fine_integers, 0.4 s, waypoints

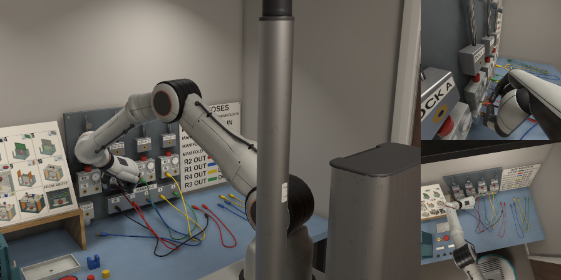R 847 -11 133, 51 -5 -86, -11 -99 -1, 0, tips 25 52 155, 26 79 157, 9 64 89, -15 61 79, -31 59 72. Base. Camera -507 652 689, 75 -61 -25, -63 -77 -1
84747,-1086,13332,30054,-1662,8266,0,2489,5197,15451,2628,7874,15684,929,6407,8874,-1461,6105,7924,-3122,5921,7237,0,0,0

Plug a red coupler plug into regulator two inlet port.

85241,-1170,13282,30052,-1636,8259,5,2585,5703,15241,2699,7464,15475,930,6335,8897,-1497,6125,7903,-3025,5862,7296,8,0,0
